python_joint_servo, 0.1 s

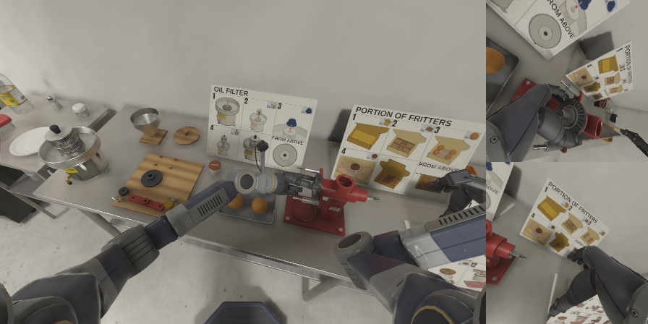R joints 22 37 39 116 -1 -115 -37, 358 -477 1071, 0 0 -100, 91 -42 0, 96, tips 15 -12 123, 21 106 124, 4 106 125, -13 107 122, -28 104 102. L joints 7 37 -63 72 73 -36 82, 469 -217 994, -25 -97 -1, -69 17 71, 80, tips 15 0 125, 24 -94 125, 5 -96 125, -10 -43 56, -22 -41 51. Torso joints 669. Base. Head 0 50. Camera 111 -1 1525, 64 0 -77, 0 -100 0
right.servo_j([0.391, 0.639, 0.676, 2.019, -0.018, -2.000, -0.647])
right.gripper.move(0.096)
right.move_thumb(0.015, -0.012, 0.123)
right.move_index(0.021, 0.106, 0.124)
right.move_middle(0.004, 0.106, 0.125)
right.move_ring(-0.013, 0.107, 0.122)
right.move_little(-0.028, 0.104, 0.102)
left.servo_j([0.117, 0.653, -1.104, 1.259, 1.281, -0.623, 1.436])
left.gripper.move(0.080)
left.move_thumb(0.015, 0.000, 0.125)
left.move_index(0.024, -0.094, 0.125)
left.move_middle(0.005, -0.096, 0.125)
left.move_ring(-0.010, -0.043, 0.056)
left.move_little(-0.022, -0.041, 0.051)
torso.move(0.669)
base.move(0.000, 0.000, 0.000)
head.move(0.002, 0.871)

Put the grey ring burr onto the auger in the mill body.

left.servo_j([0.115, 0.653, -1.103, 1.254, 1.287, -0.623, 1.429])
left.gripper.move(0.090)
left.move_thumb(0.016, 0.007, 0.125)
left.move_index(0.024, -0.101, 0.125)
left.move_middle(0.005, -0.102, 0.125)
left.move_ring(-0.010, -0.042, 0.058)
left.move_little(-0.022, -0.040, 0.052)
